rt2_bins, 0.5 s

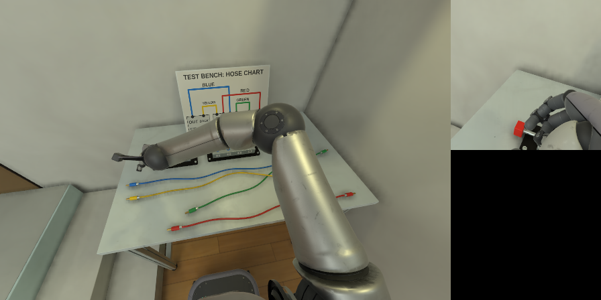R 510 232 135, 1 63 -78, 100 -3 -1, 15, tips 14 20 91, 14 58 91, 5 37 63, -9 34 55. Base. Camera 129 -12 580, 66 -10 -74, -15 -99 0

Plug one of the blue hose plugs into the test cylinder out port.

0 131 147 84 119 128 132 208 128 128 128 128 128 128 128 128 128 128 128 128 128 128 128
